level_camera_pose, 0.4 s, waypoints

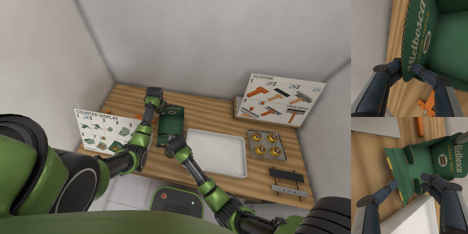R -37 837 340, -11 72 68, 24 -65 72, 47, tips 0 -33 145, 12 31 147, -12 31 147. L -76 799 582, 16 80 58, -1 59 -80, 0, tips 0 12 142, 12 -5 145, -12 -4 145. Base. Head 12 58. Camera 922, 0 85 53, 100 0 0
R491709335489572568524435572047t500500500i500500500m500500500 L481700396516580558499559420000t500500500i500500500m500500500 B500500500 E500500

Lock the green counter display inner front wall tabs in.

R490712337487572568522435573047 L481700396516579559499560420000t500483492i500516492m500516491
